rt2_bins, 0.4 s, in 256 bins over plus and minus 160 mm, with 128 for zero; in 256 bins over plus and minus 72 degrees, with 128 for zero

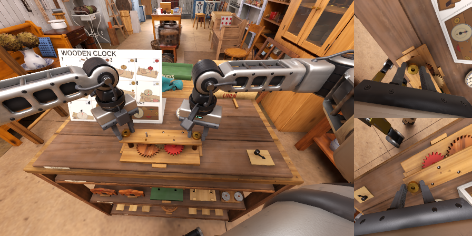R 345 -199 112, 0 0 -100, 64 77 0, 35. L 447 17 114, 0 0 -100, 36 -93 0, 35. Base. Head -23 45. Camera 115 -31 469, 65 -27 -71, -39 -92 0

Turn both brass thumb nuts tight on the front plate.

0 128 128 128 128 128 207 173 128 128 128 128 128 208 173 128 128 128 128 128
